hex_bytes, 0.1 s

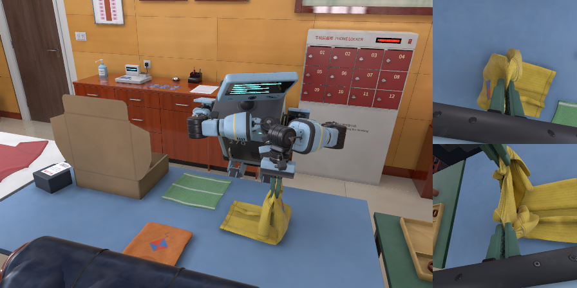R 248 598 1041, 12 71 -69, -96 26 10, 4. L 210 593 898, -5 98 -17, -95 0 31, 4. Base. Camera 1536, 0 41 91, 100 -1 0

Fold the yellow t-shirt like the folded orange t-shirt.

80F8558127FE7DC807F2A80F85081E8277C47FBFFF800800800
